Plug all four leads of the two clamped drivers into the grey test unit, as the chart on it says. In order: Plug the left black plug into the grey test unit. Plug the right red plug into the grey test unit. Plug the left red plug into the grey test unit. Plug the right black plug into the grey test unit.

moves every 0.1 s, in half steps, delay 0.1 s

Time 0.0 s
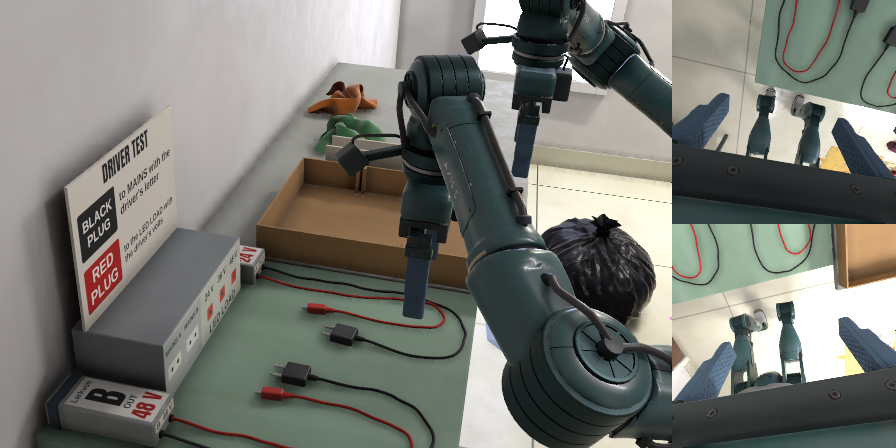C529 R562602492500600501524499597110e602581545 L523613428501600500523500597110e542590363

hold
B505500500
B516500500
B531500500
B544500501
B553500501
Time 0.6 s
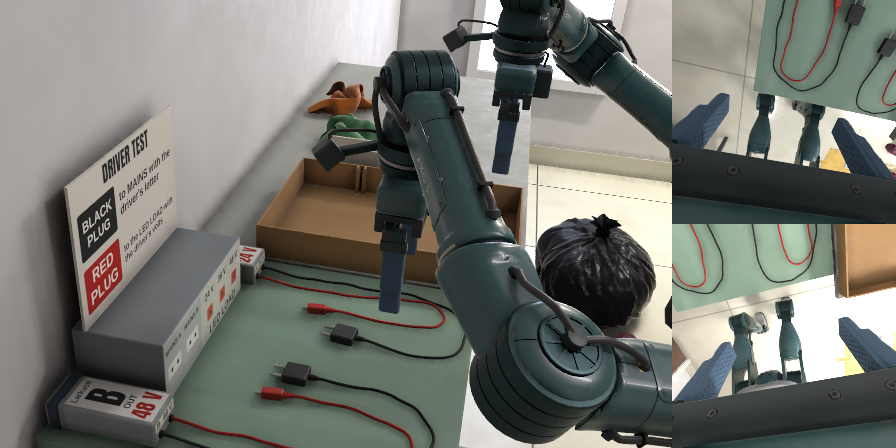C529 R553602494500600501524499597110e595581547 L514613430500600500523500597110e536590365

B556500501
B553500500
B545500500
B534500500
B519500501
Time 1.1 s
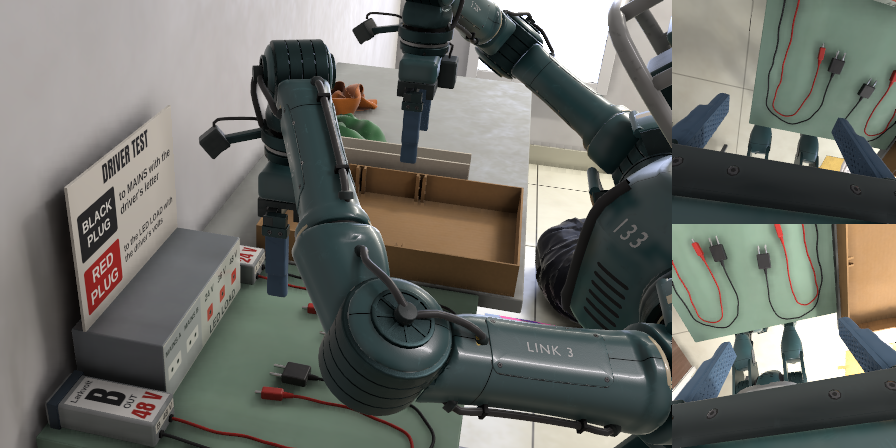C529 R525603501501600500524499597110e567581553 L486614436501600499523500597110e508590371

hold
hold
hold
hold
hold
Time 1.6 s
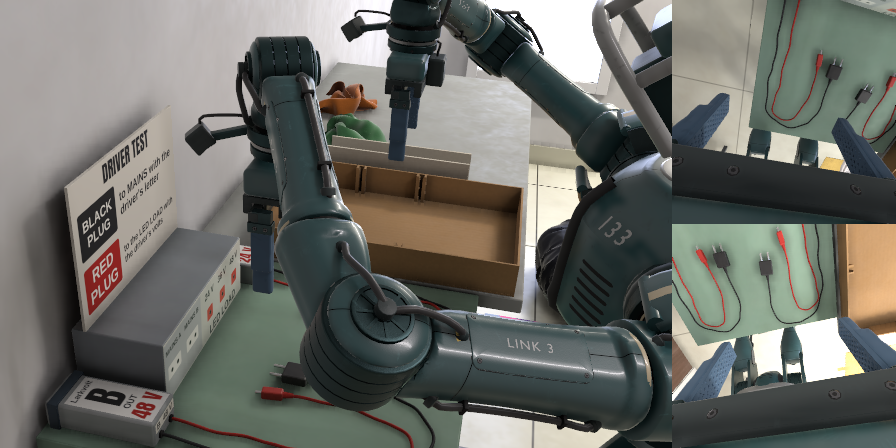C529 R523602501500600501523499597110e563581554 L484613437500600500523500597110e504590372

hold
hold
R492512491500500503460e501494499 L511500488e505492482
R483526478501500507460e502484496 L523500474e512482462
R472540463504500513460e498478489 L533498462e518474449
R463552453503500516460e484488482 L538500458e523470442
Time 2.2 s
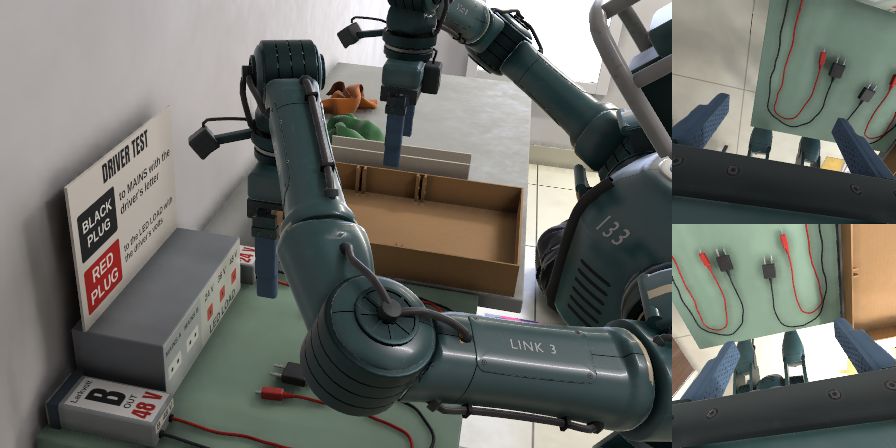C529 R521605499498600501523500597097e563579554 L487613434500600499523500597110e505588368

R456564445503498519462e469504477 L539500454e529468439
R452568444505498520500 L539500454e533468441
R452568441503500521500 L541500453e535470444
R452568441503500521500 L542500454e534480445
R452568441503498521500 L542500454
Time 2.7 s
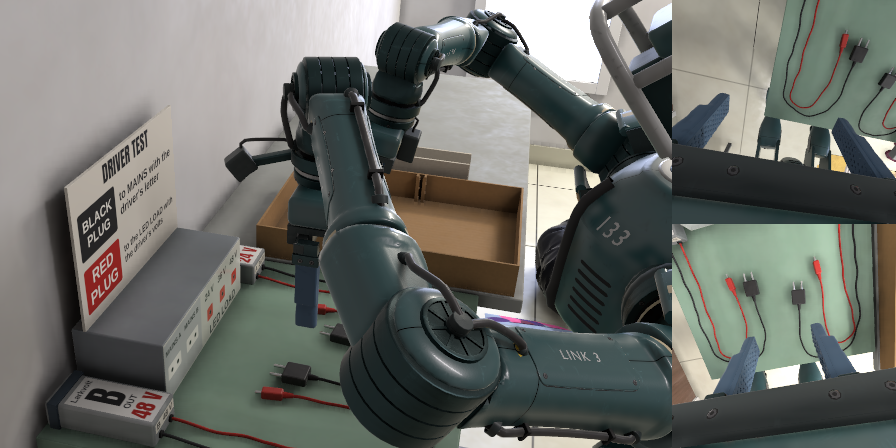C529 R509622484481598505523499597052e554580547 L497613421500600500523500597110e513580351

R453570442503498521500 L539500454
R456576448503500519500 L539500454
R460578458502500517500 L539500454
R469580474 L539500454
R478576488 L541500455
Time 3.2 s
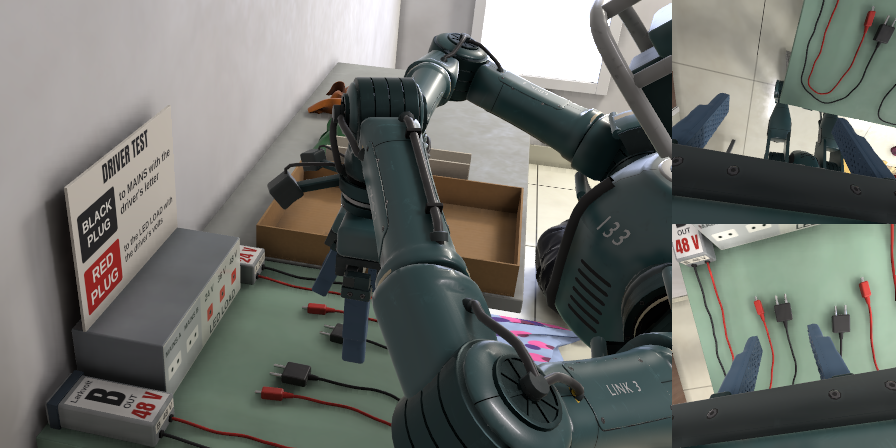C529 R496642470464593508522500598050e542587536 L509613409500600500523500597110e521581338

R487558498 L541500455
R494538500 L541500455
R497518500501500501500 L532498463
L523500474
L511500488
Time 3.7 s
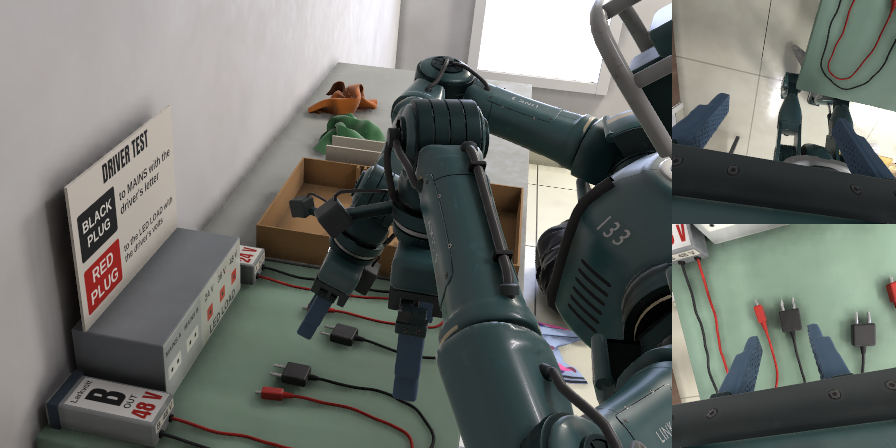C529 R493656469462592509522500598050e539594534 L519613397500600500523500597110e529585327

hold
L500500500
hold
R500502500
R497518503
R496538504
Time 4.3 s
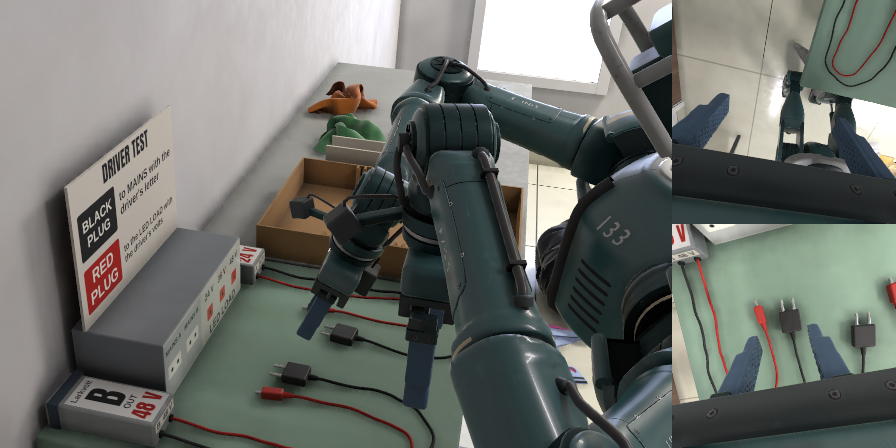C529 R493656469462592509522500598050e539594534 L520613395501600500523500597110e530585326

R493560507500502500500
R490578509500504500500
R488580508
R491568505499502501500
R494550503
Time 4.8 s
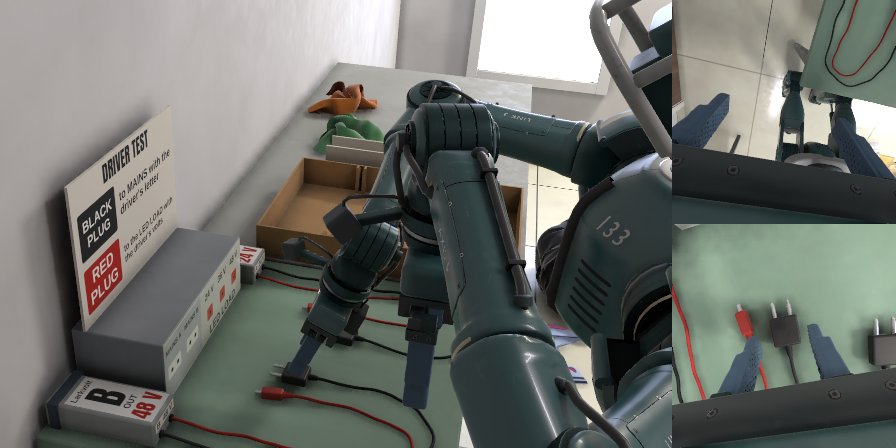C529 R491675471462592510523500597050e538603533 L520613395501600500523500597110e530585326

R494534500
R497518500
R500506500
hold
R500500500500500500460
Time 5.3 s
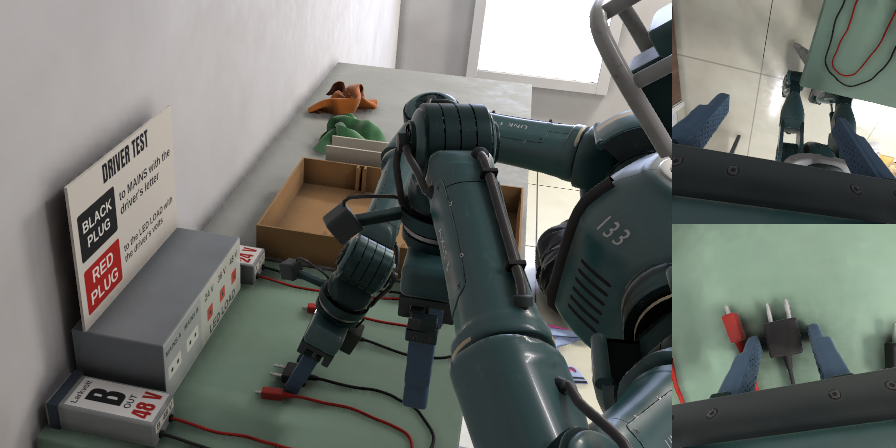C529 R490681471462592509524500597050e537608532 L520613395501600500523500597110e530585326

R500500500500500500460
R500500500500500500460
R500500500500500500465
hold
hold
R500496500
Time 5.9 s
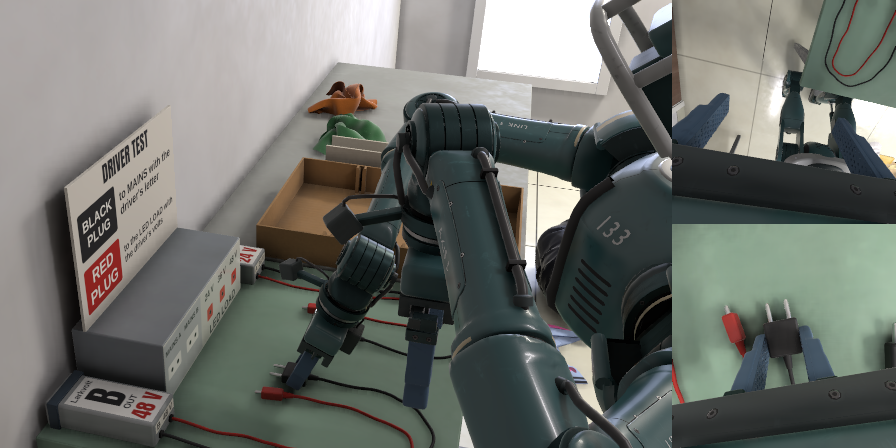C529 R490681471462592509524500597033e537608532 L520613395501600500523500597110e530585326

R493482501
R481466503
R453460507
R426464510
R410474508500498500500
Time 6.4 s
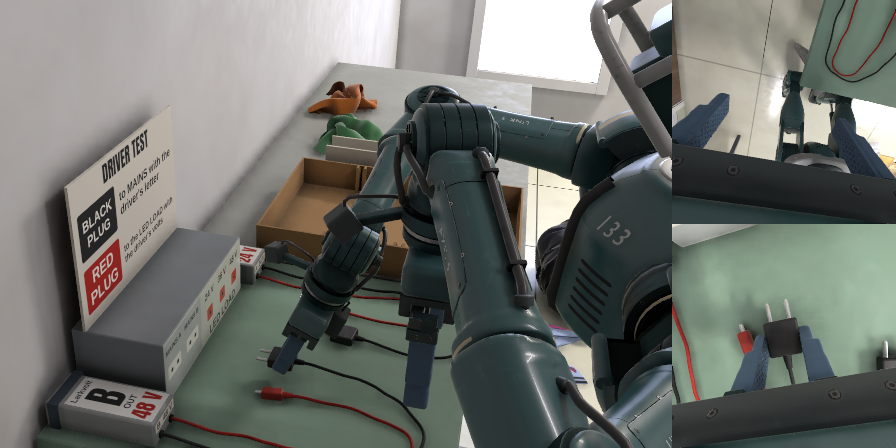C529 R482674472462592509524500597033e537605532 L521613395501600500523500597110e530585326

R412486510500498500500
R433494509
R457500506
R480502505
hold
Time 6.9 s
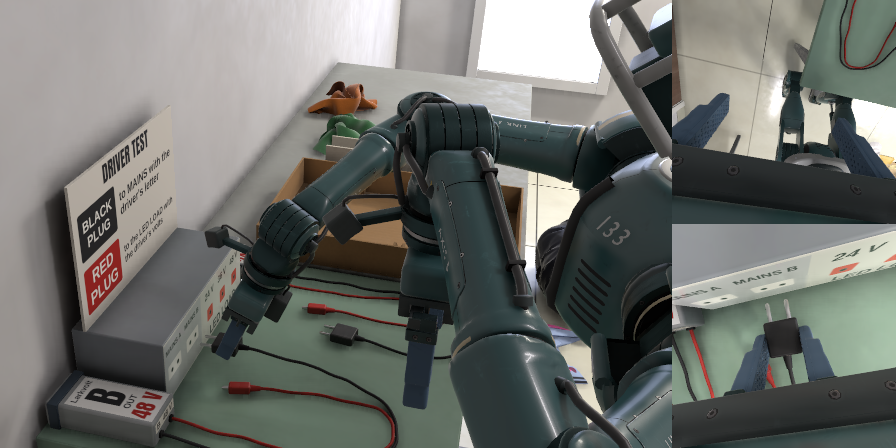C529 R464672474462592509523500597033e534605525 L520613395501600500523500597110e530585326

hold
R500500500
hold
R496500501
R491500502
R489500502
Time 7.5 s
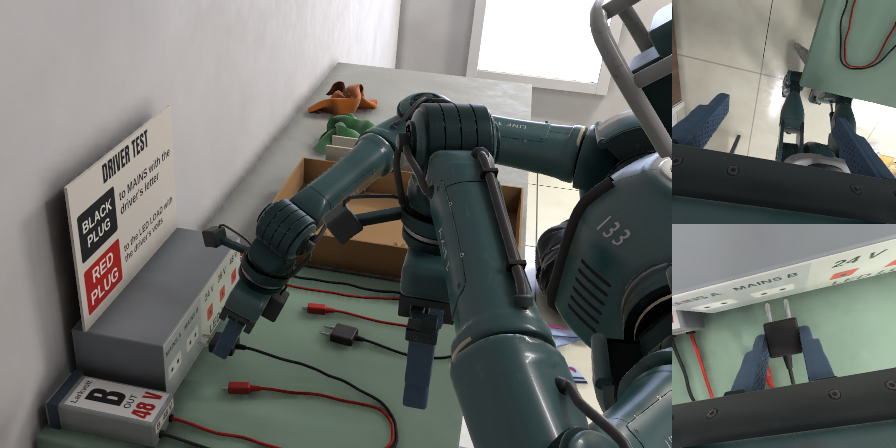C529 R464672475462592509523500597033e534605524 L520613395501600500523500597110e530585326

R489500502
R489500502
R489500502
R489500502
R489500502
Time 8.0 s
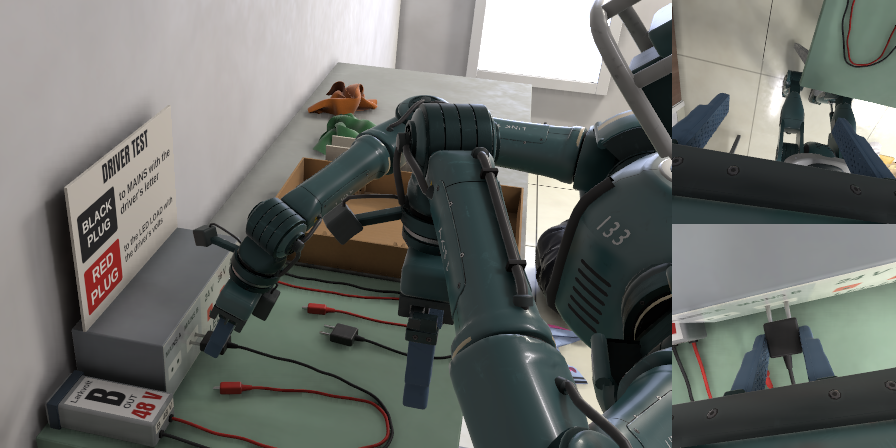C529 R461672475462592509523500597033e533606523 L520613395501600500523500597110e530585326

R489500502
R487500504
R486500505
R486500505
R486500505
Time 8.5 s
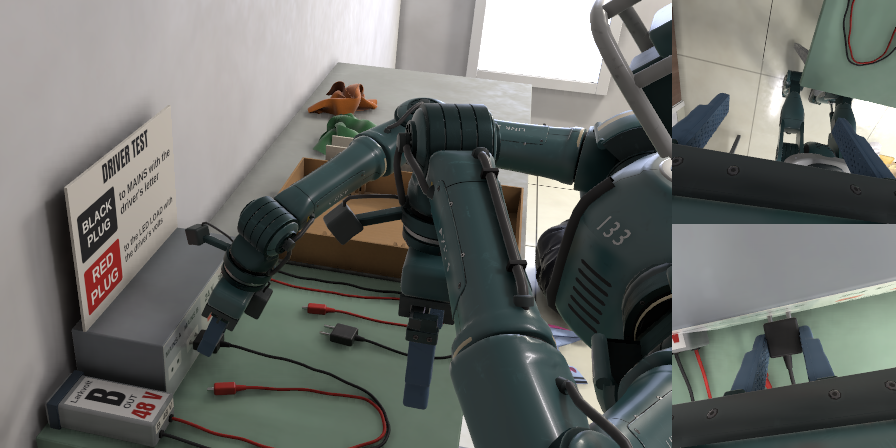C529 R458672476463592509523500597033e532606522 L521613395501600500523500597110e530585326

R483500505
R478500506
R476500506
R474500507
R474500507
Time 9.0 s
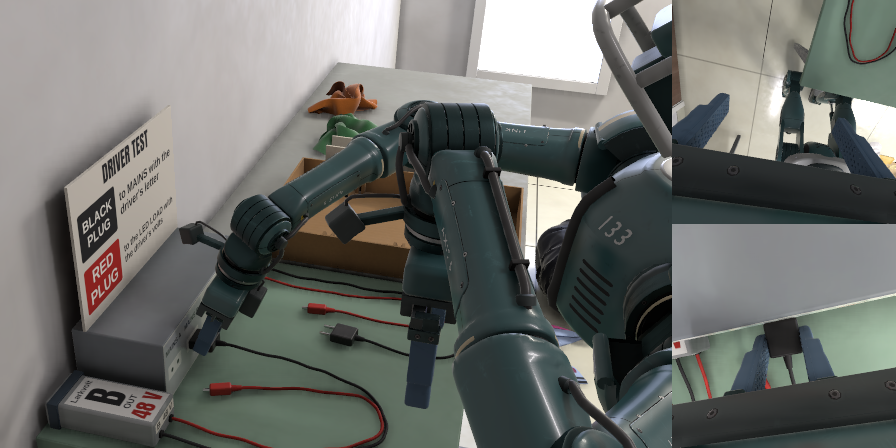C529 R457672476464593509523500597033e532607520 L521613395500600500523500597110e530585326

R470500508
R497502500500500503500
hold
hold
hold
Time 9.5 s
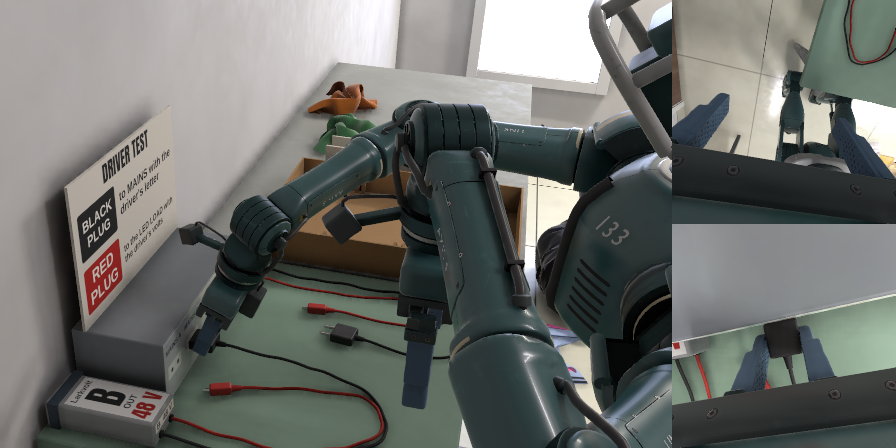C529 R457672476464593509523499597033e532606520 L520613395501600500523500597110e530585326

hold
hold
R500500500498500504500
R504500499
hold
R506498497500500500500
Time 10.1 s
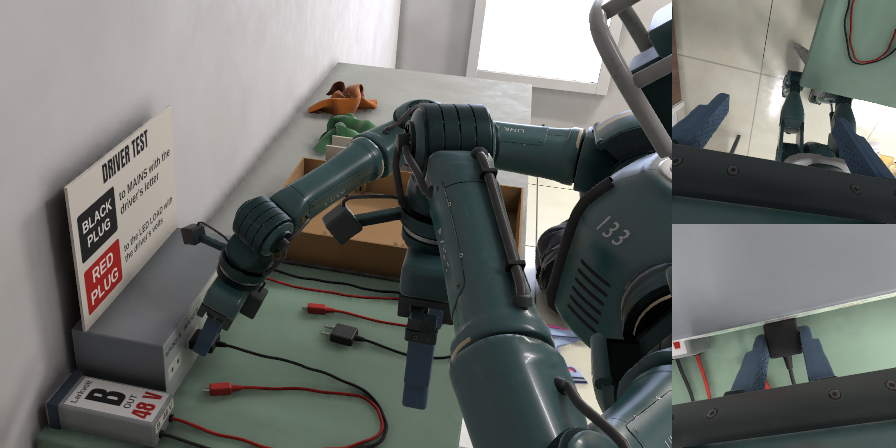C529 R457672476462592509523500597033e532606521 L520613395501600500523500597110e530585326

hold
hold
R500498500
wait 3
R501500501500500500511
hold
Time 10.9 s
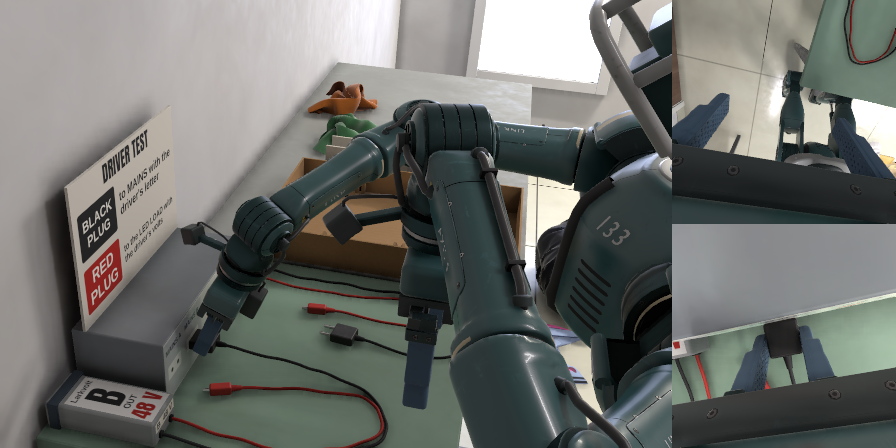C529 R457672476463592509523500597033e532606521 L520613395501600500523500597110e530585326

hold
hold
R503494497
R510478496
R521466505499500501486
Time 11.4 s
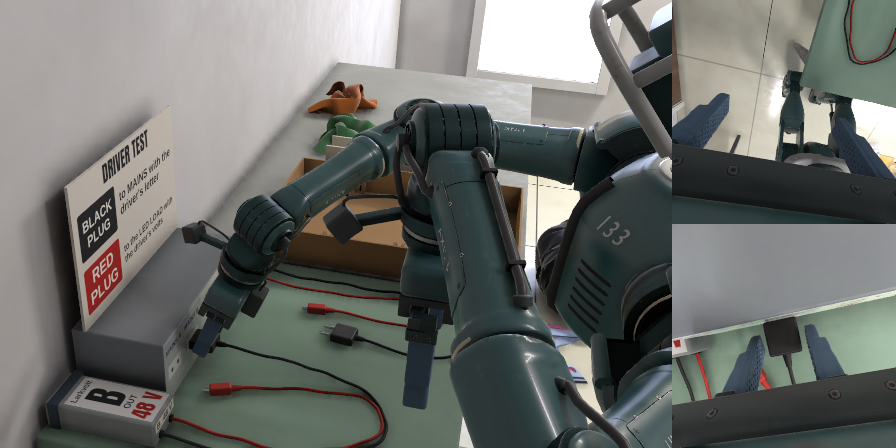C529 R457671476463592509523500597044e532606521 L520613395501600500523500597110e530585326

R538464525499498501500
R556472544500496500500
R566484559501494499500
R572498567501494499500
R573506572500494500500
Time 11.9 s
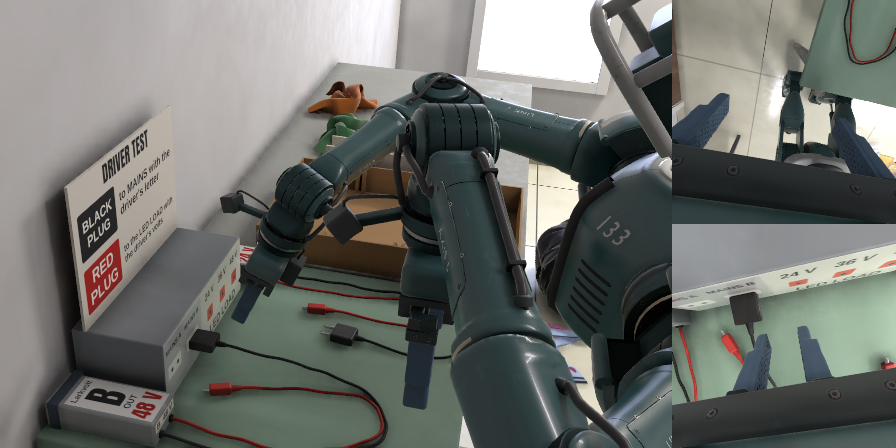C529 R471664486462592508520500598030e539601535 L520613395501600500523500597110e530585326

R574514570500492500500
R573520569501492499500
R570526566501494499500
R563526561499496499500
R555524552499496499500
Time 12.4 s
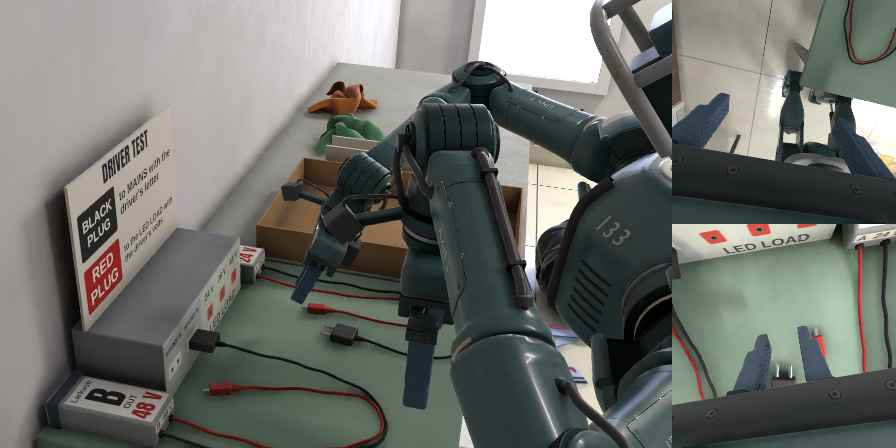C529 R491668505461592505513500599030e558602556 L520613395501600500523500597110e530585326

R538518536
R522510521501498499500
R509504510
hold
hold
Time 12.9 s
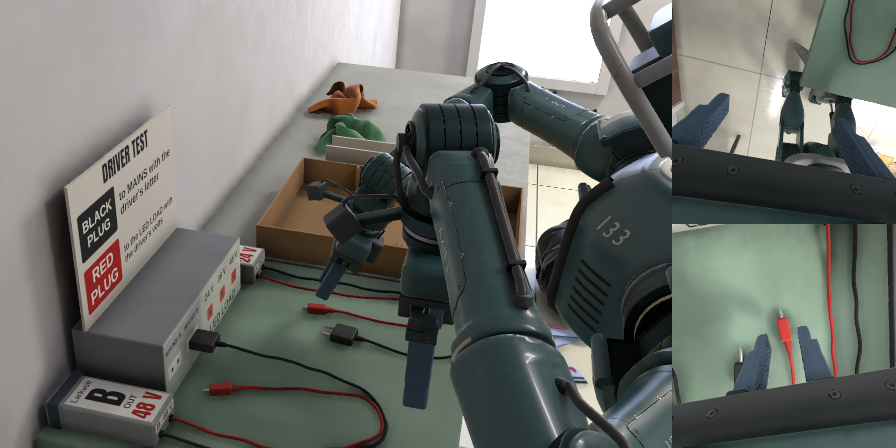C529 R498671512461592504511500599030e569604563 L520613395501600500523500597110e530585326

R499510499
R496522498
R494534500
R493540501
R494534500
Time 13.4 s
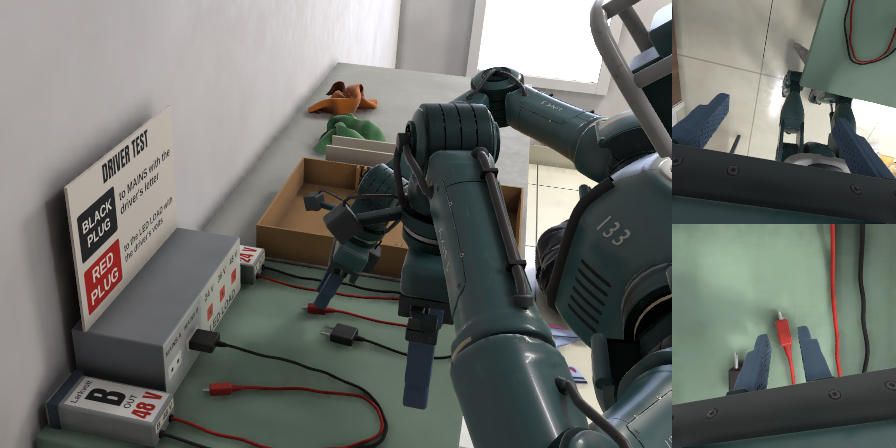C529 R497677512462592504511500599030e568605563 L520613395501600500523500597110e530585326

R497522500e496504498
R500510500e496496498
hold
R499500499
R500500500500498500470
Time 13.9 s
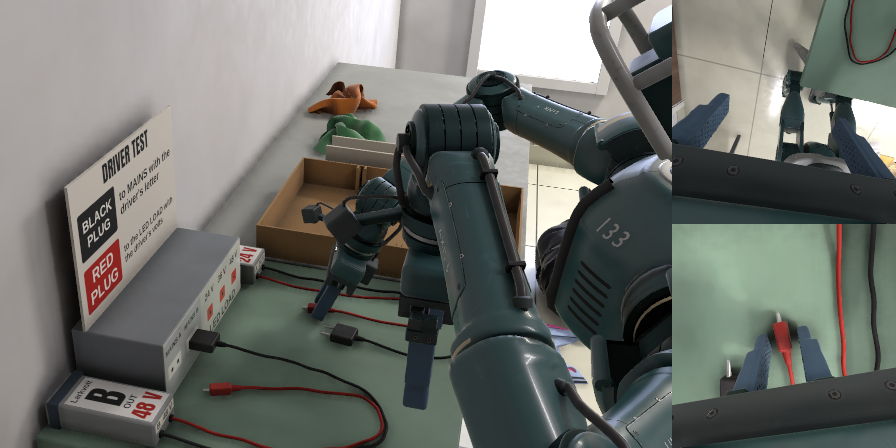C529 R497681512462592504511500599030e566607562 L520613395501600500523500597110e530586326

R500500500
hold
hold
hold
hold
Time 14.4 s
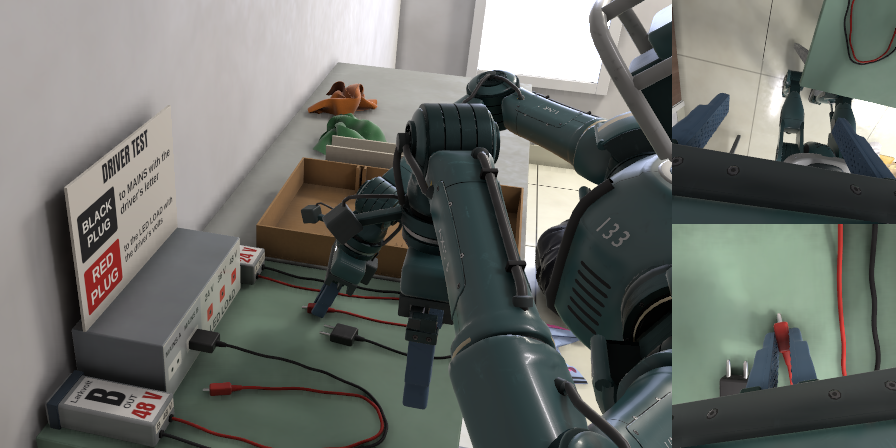C529 R497681512461592504510500599013e567607562 L520613395501600500523500597110e530585326

R500498500
R494482500
R487462498
R476440492500502500500
R463430482
R442448463500506500500
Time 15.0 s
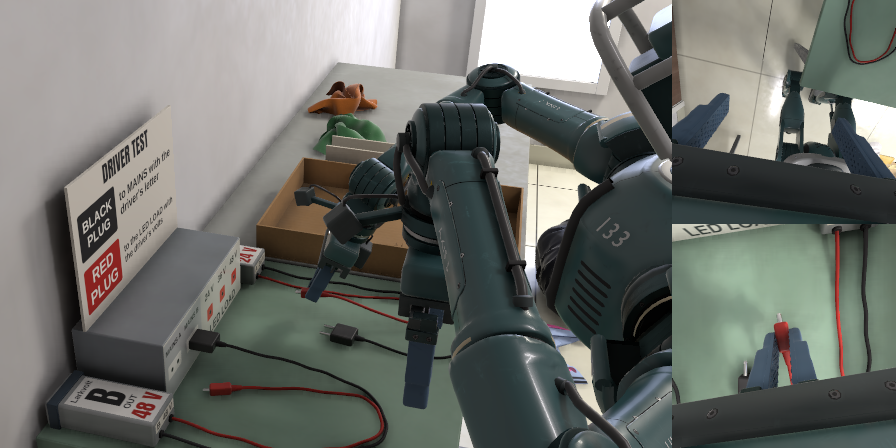C529 R493671511461592504511500599013e565604561 L520613395501600500523500597110e530586326

R427476442500510500500
R417492432500512500500
R420500432500512500500
R431508441499510501500
R442516453500508503500
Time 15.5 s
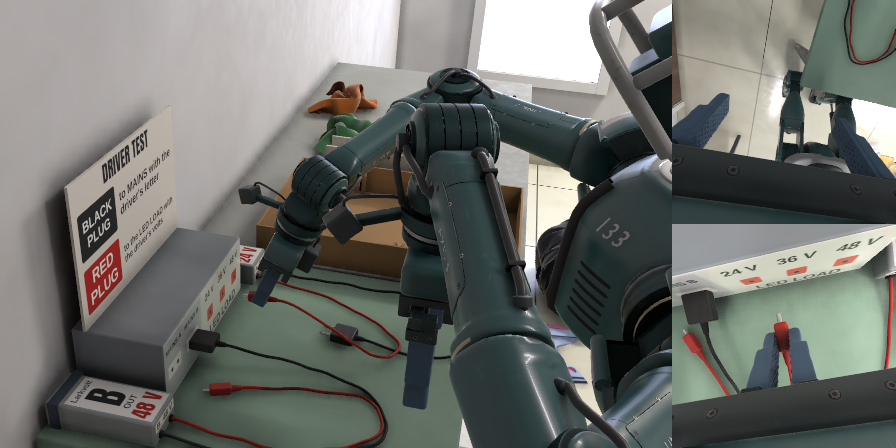C529 R473666495463593508521500598013e546601545 L520613395501600500523500597110e530585326

R459524472
R478528490
R492518500
R499506501
hold
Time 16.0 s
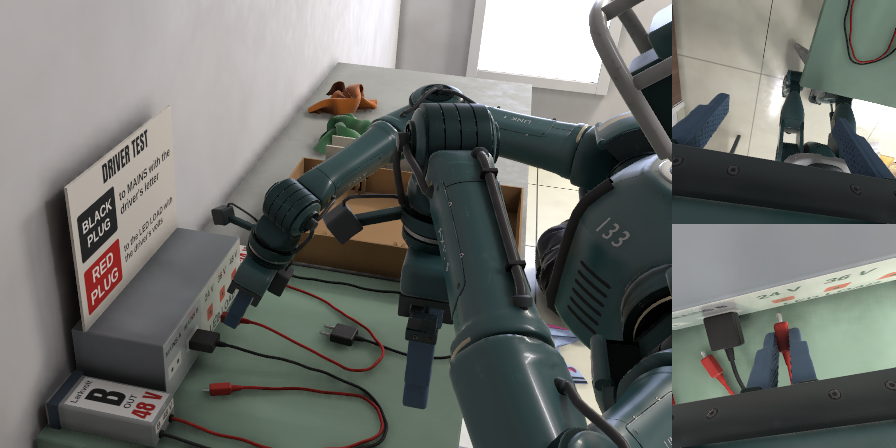C529 R465671490462592509523500597013e539605535 L520613395501600500523500597110e530585326

hold
R500502503
R495500507
R492500510
R494500508
R494500508
R491500508
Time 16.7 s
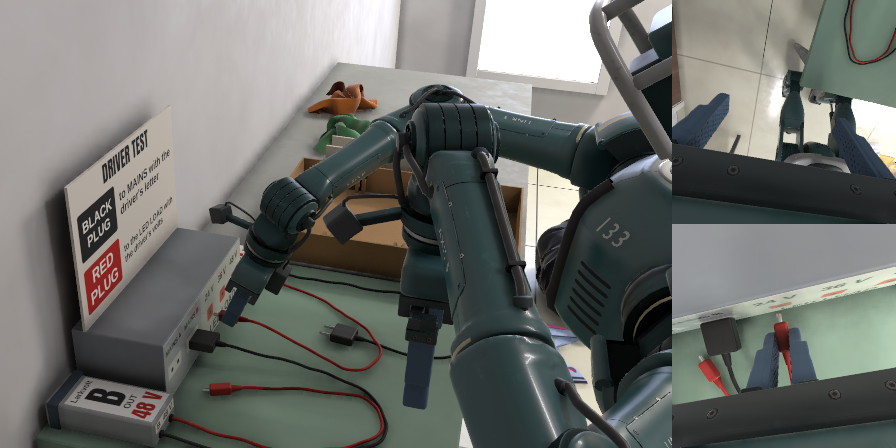C529 R464672491462592509523500597013e539605536 L520613395501600500523500597110e530586326

R491500505
R490500501
R487500504
R487500504
R484500503
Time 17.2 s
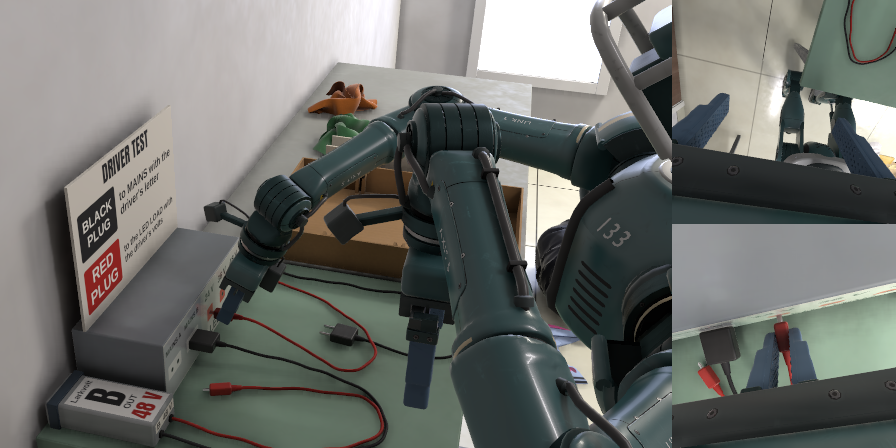C529 R462672493463592509523500597013e539606535 L521613395501600500523500597110e530585326

R480500505
R478500506
R477500504500500503500
R477500504
R473500506
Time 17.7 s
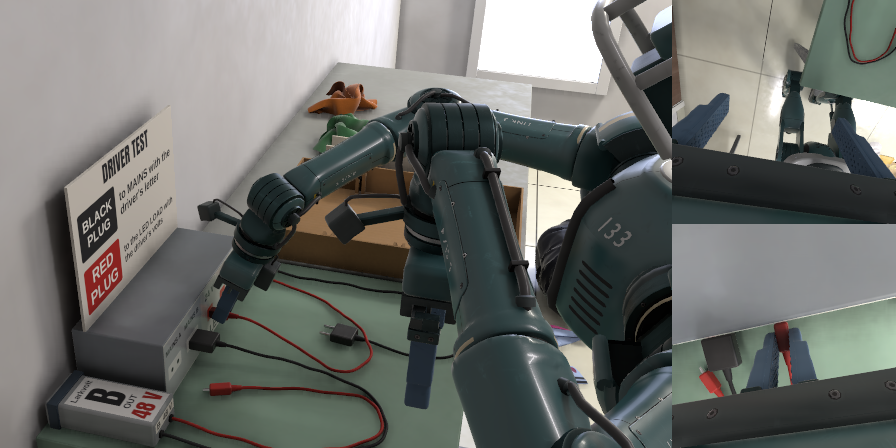C529 R460672493464593509523500597013e538606533 L521613395500600500523500597110e530585326

R497502500500500503500
hold
hold
hold
hold
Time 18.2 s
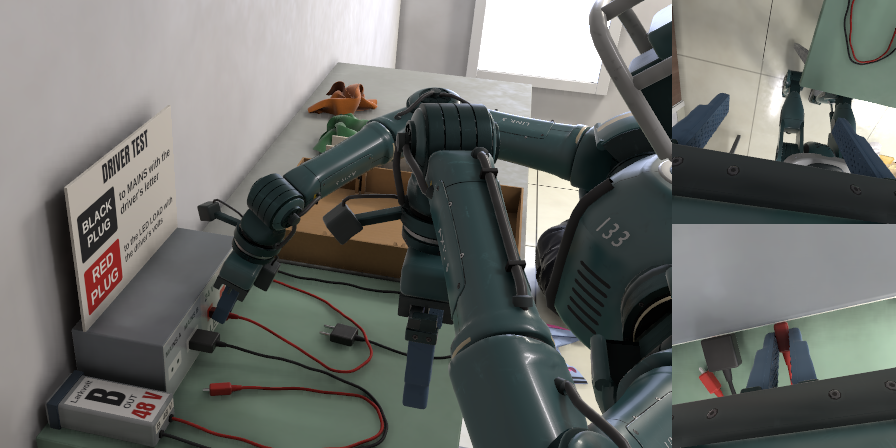C529 R460672493463593509523500597013e538606534 L521613395501600500523500597110e530586326

hold
R499500499500500503500
R503500497
hold
hold
hold
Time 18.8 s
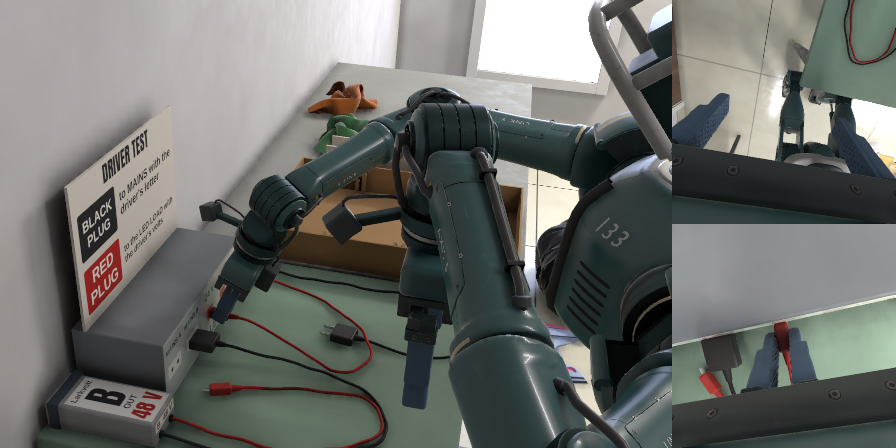C529 R460672493462592509524500597013e538606534 L520613395501600500523500597110e530586326

R503498497500498500511
hold
hold
hold
R503492500
R507476499
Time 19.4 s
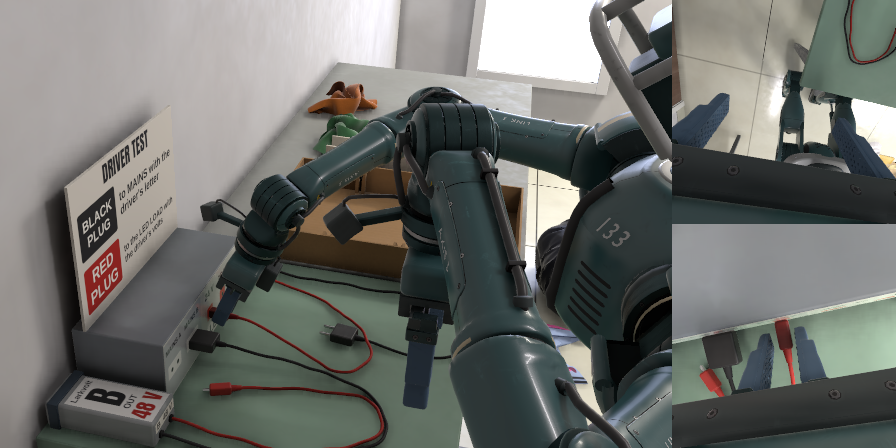C529 R461672493462592509523500597024e538606534 L520613395501600500523500597110e530585326

R512464484500496500506
R518464457500484500500
R520476433500474500500
R520492415500468500500
R517506409500466500500
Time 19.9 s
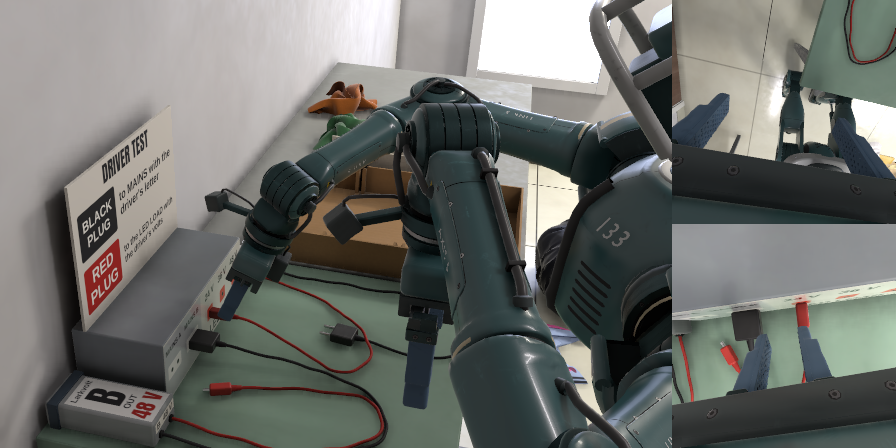C529 R464664484461592505512500599030e538602534 L520613395501600500523500597110e530585326

R517516415500468500500
R515518430500474500500
R511514452500482500500
R506508473499490499500
hold
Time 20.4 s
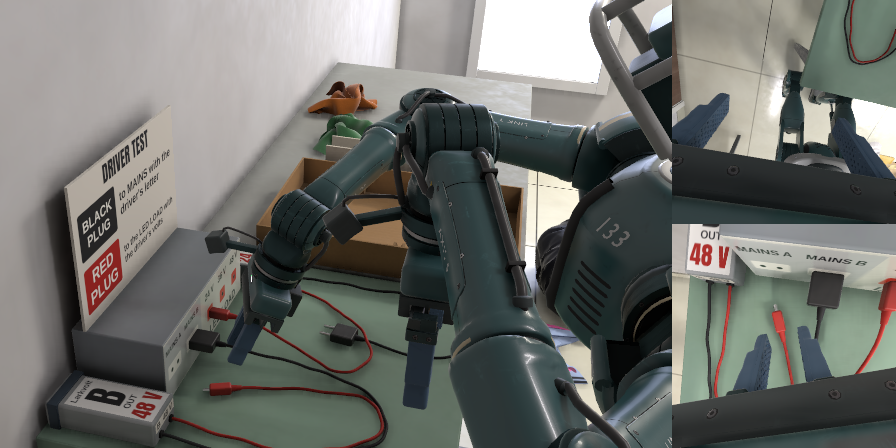C529 R468667464461592495486500599030e534604526 L520613395501600500523500597110e530585326

R500500497500498500500
hold
hold
R496516501
R489532499
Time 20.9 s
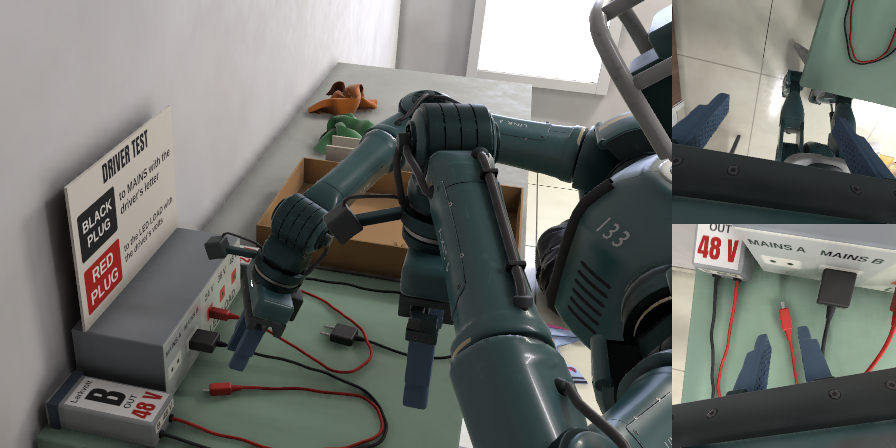C529 R469667462462592494484500599030e534604525 L520613395501600500523500597110e530585326

R485548498
R482552498500502500500
R485546498
R489532499
R494516500
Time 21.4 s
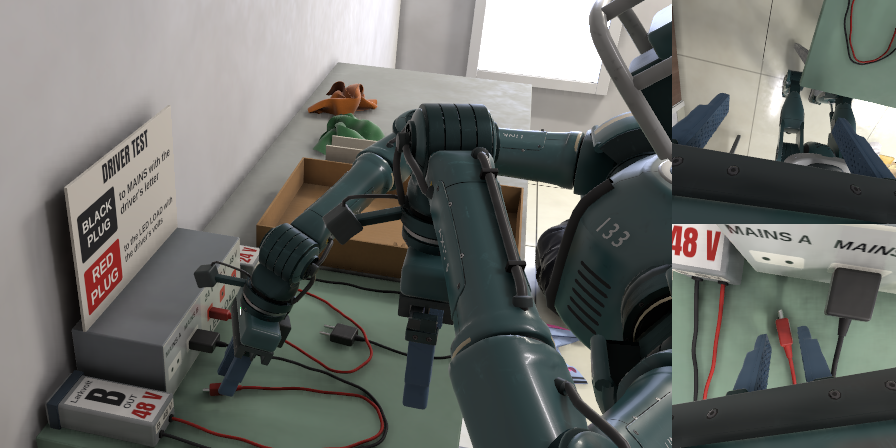C529 R465679462462592494485500599030e532611521 L520613395501600500523500597110e530585326

hold
hold
R501500501500500500470
hold
R500500500
hold
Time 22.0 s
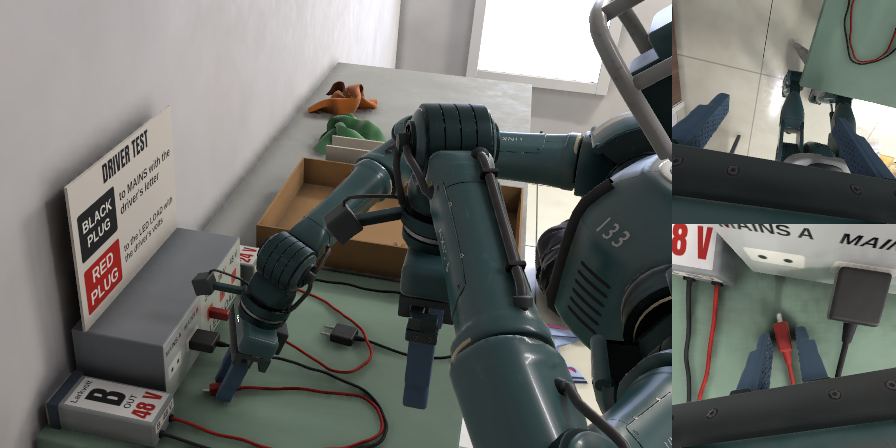C529 R464681462462592494484500599021e532612521 L520613395501600500523500597110e530586326

hold
hold
R500496500
R500482503
R500464506
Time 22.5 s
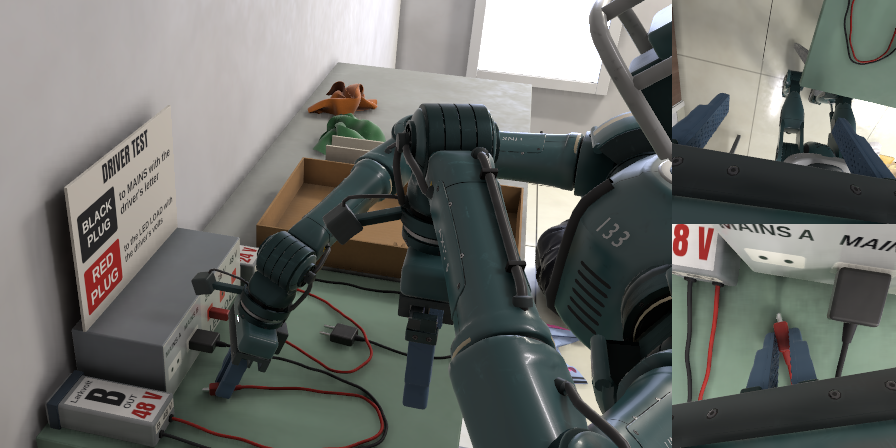C529 R464680462462592494484500599013e532612521 L520613395501600500523500597110e530586326

R499440511
R500424521
R506436551500510500500
R513462580500520500500
R515484597500522500500
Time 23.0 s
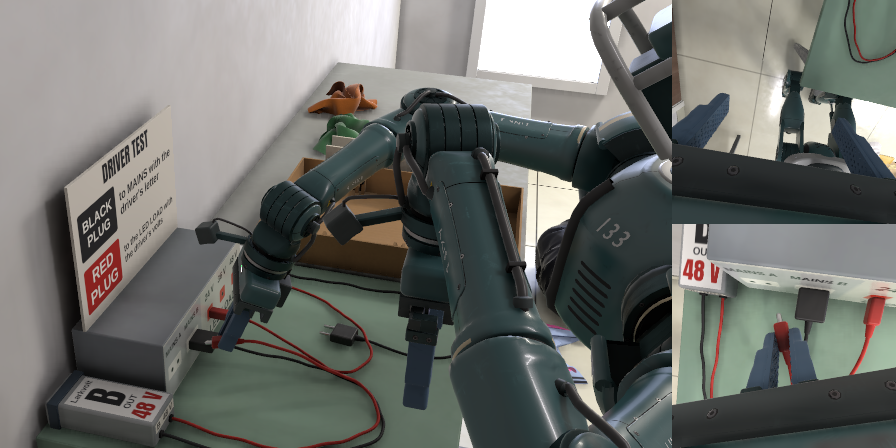C529 R465665471461592496490500599013e535604527 L520613395501600500523500597110e530586326

R516496604500522500500
R516500604500524500500
R517500606501526499500
R517502603501524499500
R516506596500522500500
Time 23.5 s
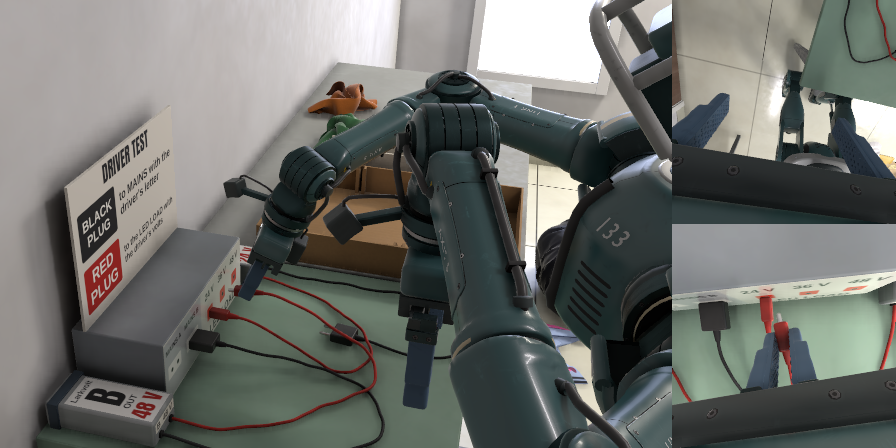C529 R470664499461592505512500599013e546602544 L520613395501600500523500597110e530586326

R507518577500516500500
R502532552500510500500
R496538531e504510504
R495530515
R496514504500500500500
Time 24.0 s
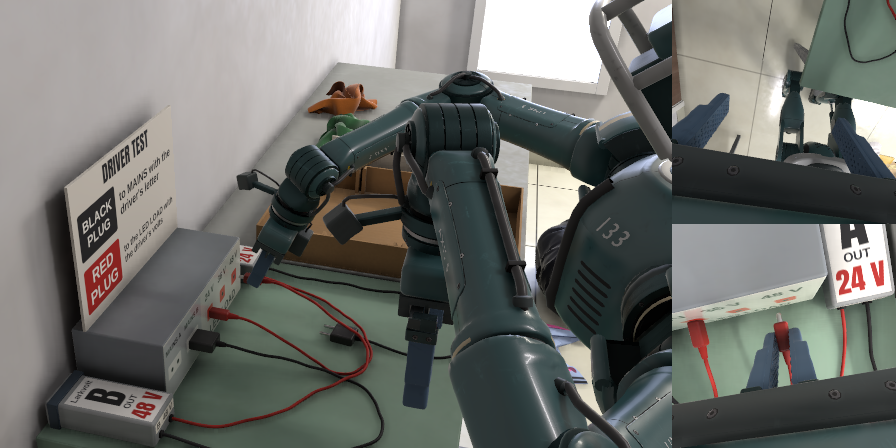C529 R471670515462592509523500597013e553604552 L520613395501600500523500597110e530586326

R499506501
hold
hold
hold
R498500504
R497500508
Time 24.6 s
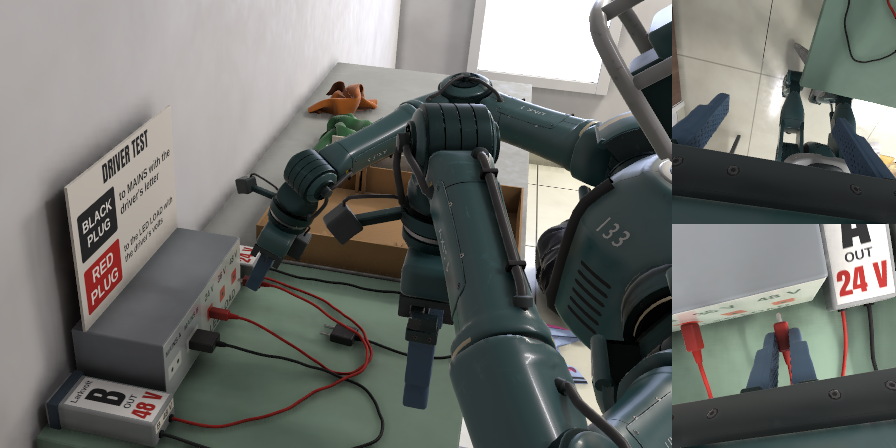C529 R471672515462592509523500597013e552605551 L520613395501600500523500597110e530585326

R495500510
R492500510
R491500508
R490500504
R490500501
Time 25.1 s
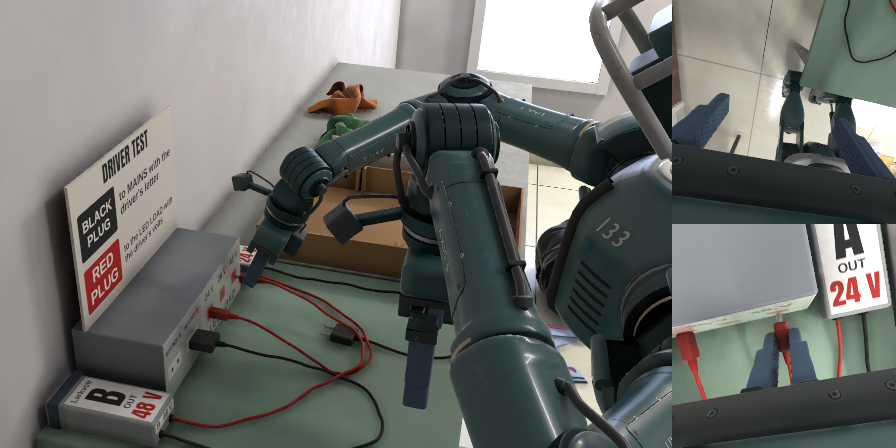C529 R469672518462592509523500597013e552605551 L520613395501600500523500597110e530585326

R489500502
R486500502
R483500505
R480502505
R477502504
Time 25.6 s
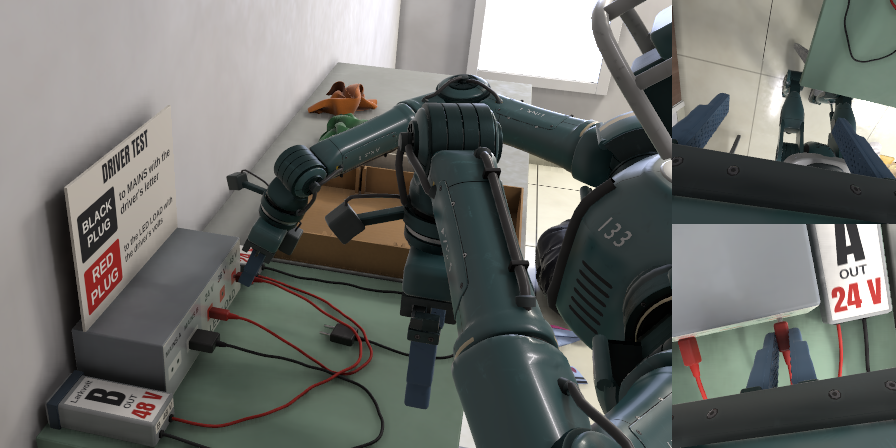C529 R467672518463593509523500597013e551606550 L521613395500600500523500597110e530585326

R480502505
R476500506
R497504500500500500500
R497502500500500503500
hold
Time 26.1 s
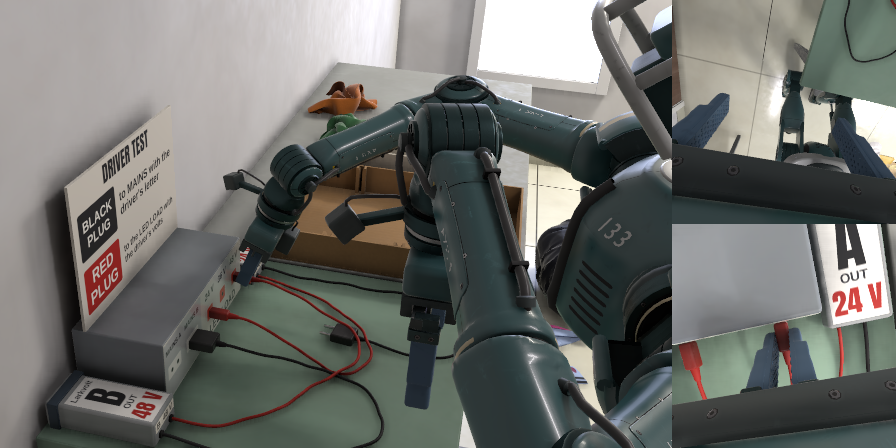C529 R467672518464593509523500597013e550606549 L520613395501600500523500597110e530586326

hold
hold
hold
R499500499500500503500
R501500499
hold
